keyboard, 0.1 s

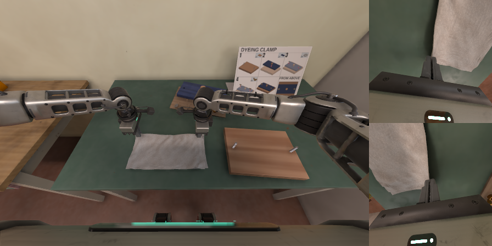R 66 479 308, 1 100 -1, 1 1 100, 2. L -213 479 311, 0 100 -1, -1 -1 -100, 2. Base. Head 0 52. Camera 519, 0 79 62, 100 0 0

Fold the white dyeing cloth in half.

R> f8 w10 L> a1 f8 w10
